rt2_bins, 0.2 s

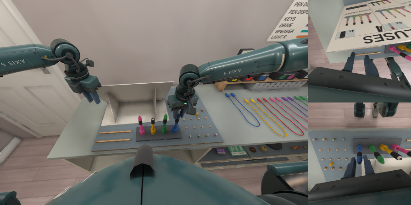R 395 -142 169, 0 0 -100, -21 98 0, 23. L 462 238 233, 1 1 -100, -36 -93 -1, 28. Base. Head -4 46. Camera 110 -6 557, 70 -5 -71, -8 -100 0

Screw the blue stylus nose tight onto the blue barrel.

0 128 128 128 128 128 209 202 128 128 128 128 128 128 189 128 128 128 128 128
